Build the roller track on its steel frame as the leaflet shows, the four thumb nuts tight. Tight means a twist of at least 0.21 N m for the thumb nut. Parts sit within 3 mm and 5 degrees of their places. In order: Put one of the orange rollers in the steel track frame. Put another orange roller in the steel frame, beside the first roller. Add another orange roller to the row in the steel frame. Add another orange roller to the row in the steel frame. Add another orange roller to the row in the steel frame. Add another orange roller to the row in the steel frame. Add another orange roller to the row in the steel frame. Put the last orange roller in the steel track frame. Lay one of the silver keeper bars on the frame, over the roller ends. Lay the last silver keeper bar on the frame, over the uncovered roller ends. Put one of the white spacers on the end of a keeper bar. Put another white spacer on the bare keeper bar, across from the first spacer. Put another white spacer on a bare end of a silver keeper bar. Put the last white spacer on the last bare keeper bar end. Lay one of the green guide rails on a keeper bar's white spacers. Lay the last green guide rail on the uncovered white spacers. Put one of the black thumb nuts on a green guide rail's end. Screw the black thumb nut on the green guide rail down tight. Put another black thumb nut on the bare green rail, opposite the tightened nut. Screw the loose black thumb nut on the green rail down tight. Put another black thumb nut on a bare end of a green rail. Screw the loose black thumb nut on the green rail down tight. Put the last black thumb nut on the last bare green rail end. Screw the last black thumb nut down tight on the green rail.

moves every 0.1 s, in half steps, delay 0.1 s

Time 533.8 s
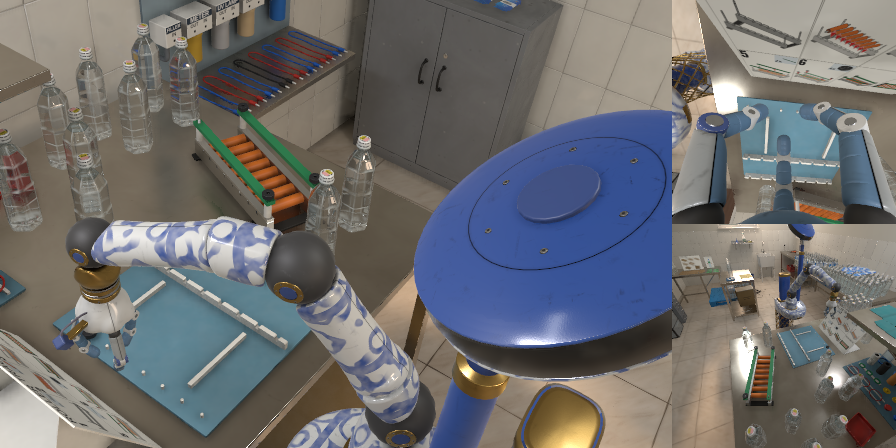C541 R426747440501600499443501582042t500471647i525515646m475514646e503664414

R445568604501440502500
R442568599501442502500
R440566598501444502500
R438568598501448502500
R438568590501454502500
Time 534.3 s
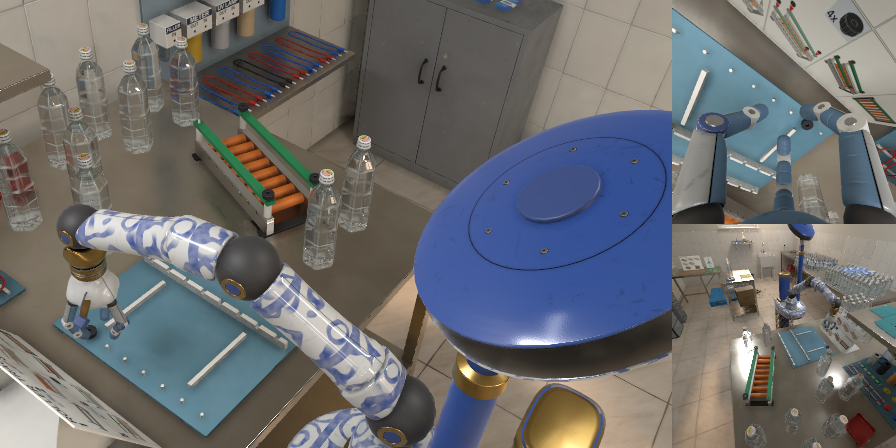C541 R412765468502600499409502541042t500471647i525515646m475514646e485683431

R452556568501466502500
R463542546503478503500
R471532534503484505500
R474528529501486502500
R485520519e484626521
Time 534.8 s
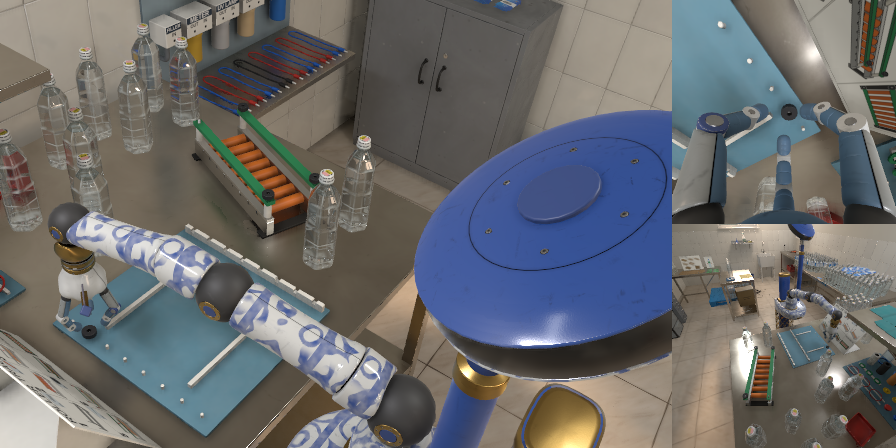C541 R402778483500600500401500517042t500471647i525515646m475514646e474712445

R497508505500498500500e496568509
Re501518504
hold
hold
R500500500
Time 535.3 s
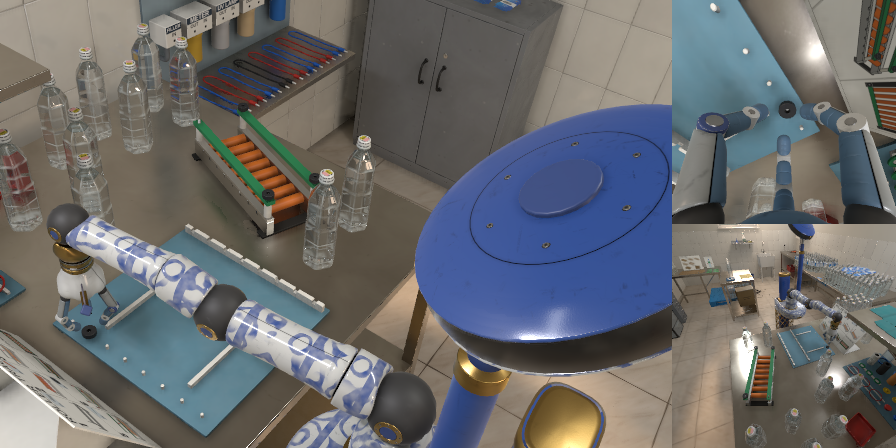C541 R401780485500600500401500515042t500471647i525515646m475514646e472728448

hold
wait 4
R497512505501496504500
R491526512502494507500
R488538515502494507500
R491524510503496505500
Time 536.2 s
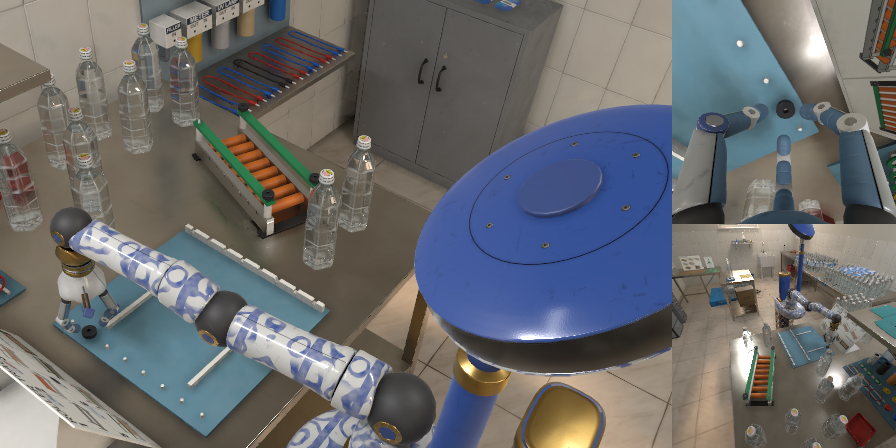C541 R399784487497600501401497512042t500471647i525515646m475514646e473733449

hold
R500502502500500502500
R500500500
hold
hold
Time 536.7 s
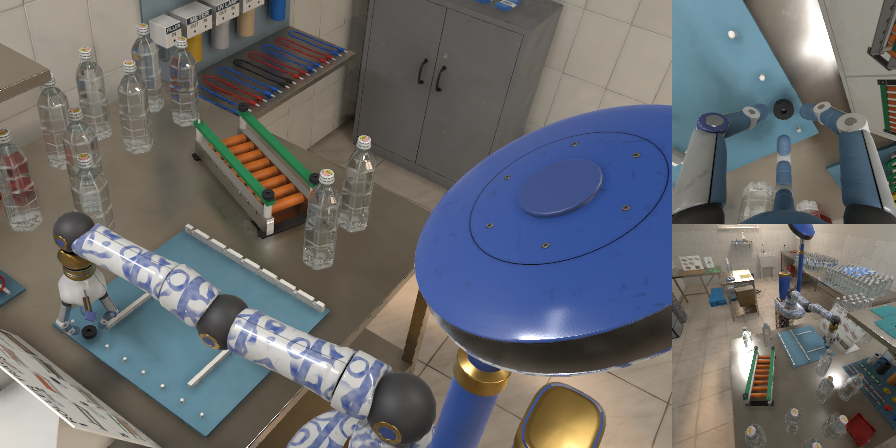C541 R399786487495600501401495511042t500471647i525515646m475514646e473736450

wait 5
R500500502
R495502503
R495506505502500500500
R495508505501500502500e496452491
R497512505501498502500e502438490
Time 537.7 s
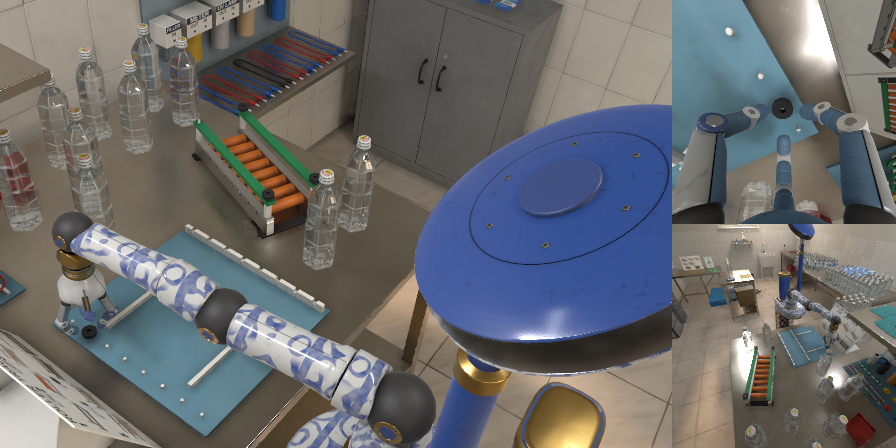C541 R398787488495600502401495511042t500471647i525515646m475514646e473732449

R501508502501498502500e504440491
R503506497501498502500e502452490
R503504497
hold
hold
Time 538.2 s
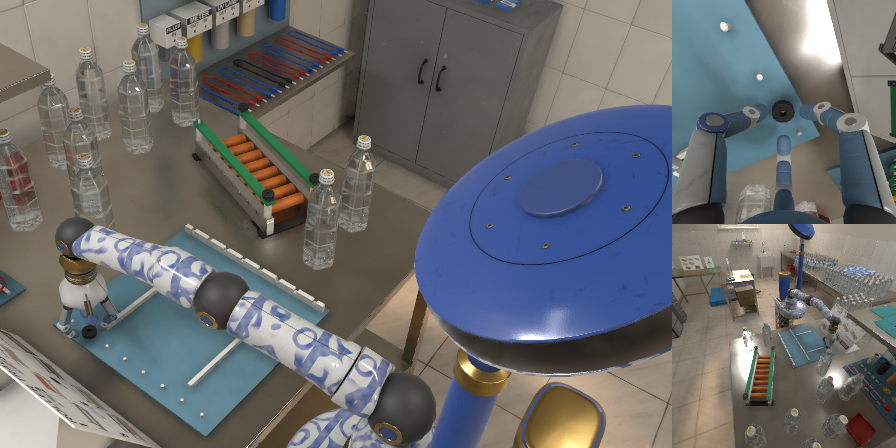C541 R398789488494600503401493509042t500471647i525515646m475514646e473719446

hold
hold
R500510500
R500522500
R500526500
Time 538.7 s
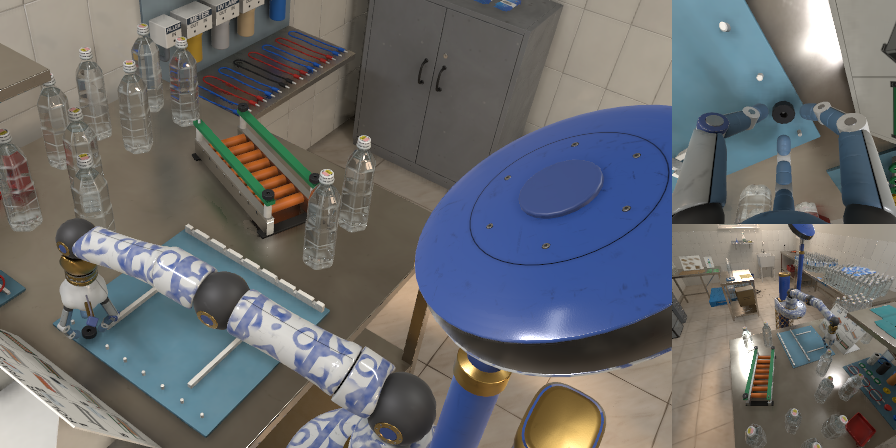C541 R398792488494600503401493509042t500471647i525515646m475514646e473720447

R502522500
R501514502
hold
R500500500
hold
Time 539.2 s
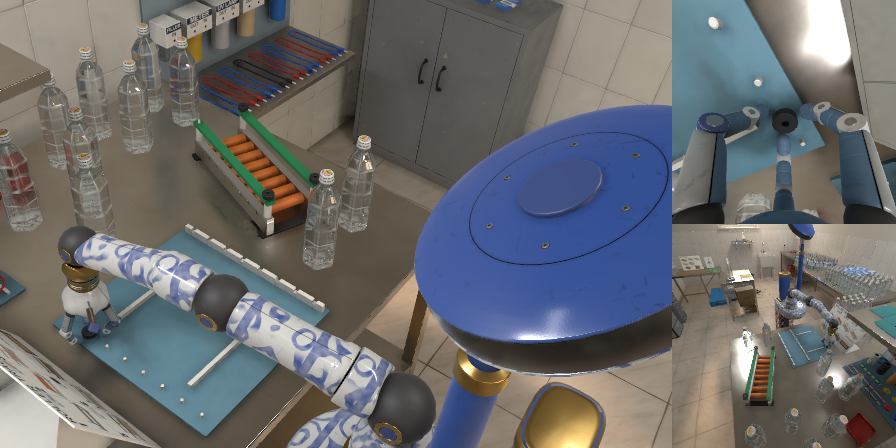C541 R398795488494600503401493509042t500471647i525515646m475514646e473721447

Rt500503500i498499500m502499500
Rt500509500i493496500m507496500
Rt500502499i497498499m502499499
Rt500509496i488493495m512493495
Rt500504500i497498500m503499500
